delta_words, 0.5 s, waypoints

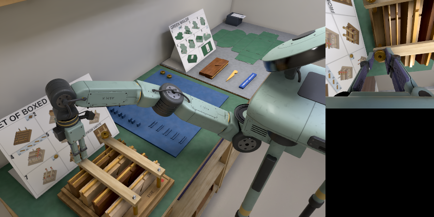R -268 663 553, 0 100 0, 72 0 -70, 28. Base. Camera 831, 2 64 77, 100 -3 0

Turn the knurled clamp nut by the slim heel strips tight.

R away 1 ccw 2 open 15 B499500500
